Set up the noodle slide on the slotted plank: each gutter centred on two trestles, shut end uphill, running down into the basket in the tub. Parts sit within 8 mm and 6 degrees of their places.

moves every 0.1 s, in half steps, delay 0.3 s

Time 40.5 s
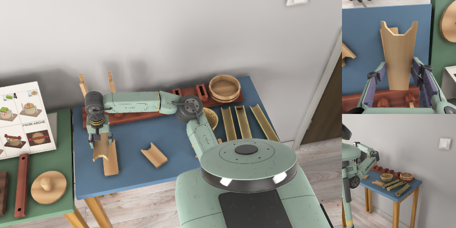C552 R415806454491600497401490491061e510766462

R540462520487510505500
R527474514491508503500
R513488506
R505496503497502501500
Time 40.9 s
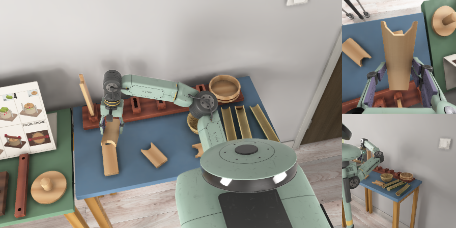C552 R429792461482597481402483506061e524766466

R502498501
hold
hold
hold
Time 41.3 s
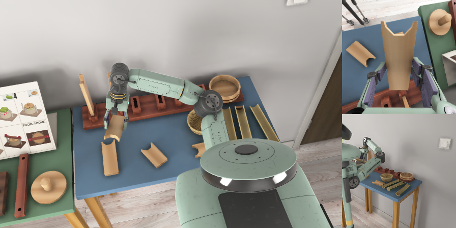C552 R433789463480595477402482511061e528766467

R499500502
R500506507493506500500e506498499
R501516520480516501500e513502502
R503522534466528503500e524512507
R504522551453540509500e538522512
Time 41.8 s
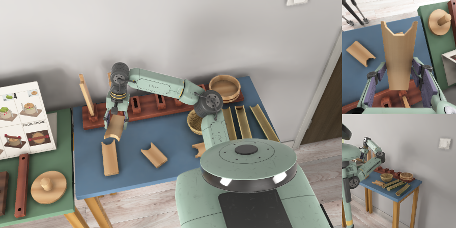C552 R433789464480595477402482511061e528766467

R508516569440554517500e559532516
R514508592432568528500e587544519
R522500612433576537500e609552514
R533494622442574542500e618554506
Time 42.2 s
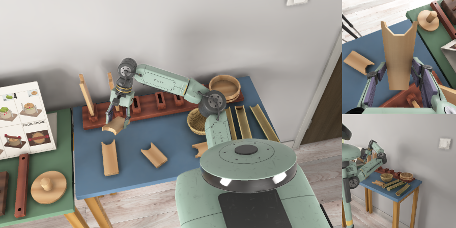C552 R433793472469585458408485537061e532768468

R541492623453568543500e614552496
R550494622464564541500e606552491
R554496612473556535500e590546486
R552500594482544529500e572538484
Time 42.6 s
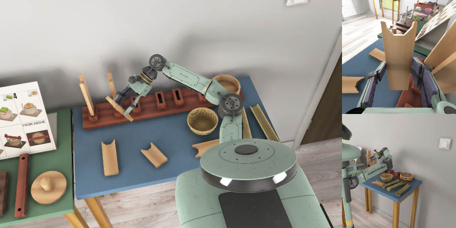C552 R438793494428550453442493581061e551777471

R542502570491532520500e551528486
R526502540496518512500e526518494
hold
hold
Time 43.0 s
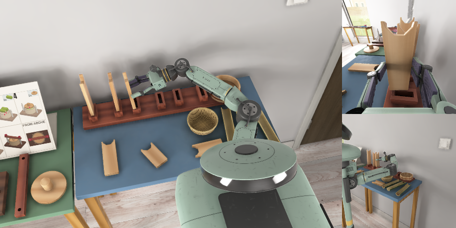C552 R449793516406524477477500597061e570787468

R500500500
hold
hold
hold
R500502500
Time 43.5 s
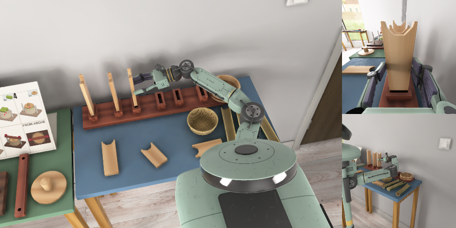C552 R451793520404521482481500598061e574789467

R501508498
R501512498
R500512500
R500512500
R498512499
R500512500
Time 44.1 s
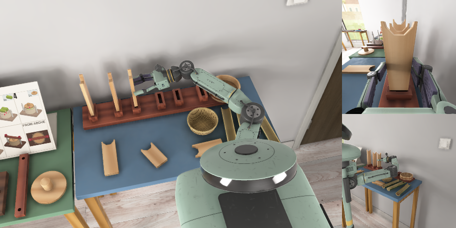C552 R451794519404521482481500598061e574790467

R500512500
R500512500
R500512500
R500512500
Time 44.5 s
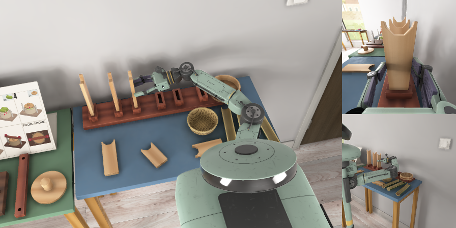C552 R451797519404521482481500598061e574791467

R501510498
R501510498
R500512500
R500512500498500499500
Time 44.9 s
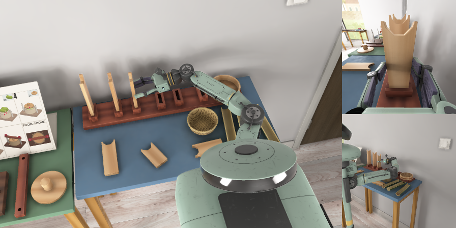C552 R451799519404521482481500598061e574793468

R500512500
R500512500
R500512500
R500508500
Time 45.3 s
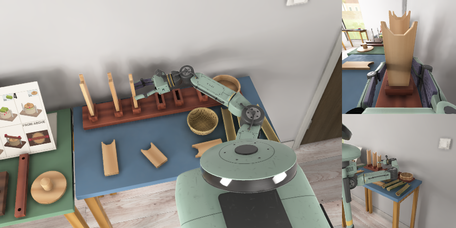C552 R451801519404521482481500598061e575794468

hold
hold
R500502500500500500514
hold
